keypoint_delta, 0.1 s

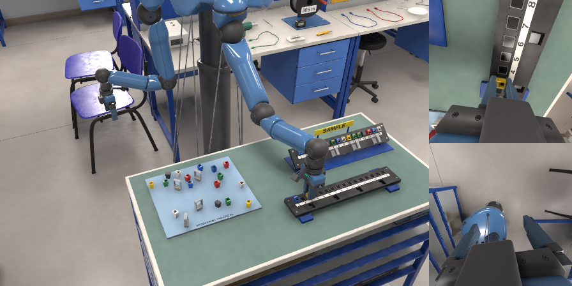R -572 1155 1724, 0 100 0, -53 0 85, 94. L 333 1099 1059, 0 100 0, 37 0 -93, 20. Base. Camera 1148, -2 62 78, 100 3 0

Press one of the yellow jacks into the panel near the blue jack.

R500500500 L500499500504501489496501511 B500500500
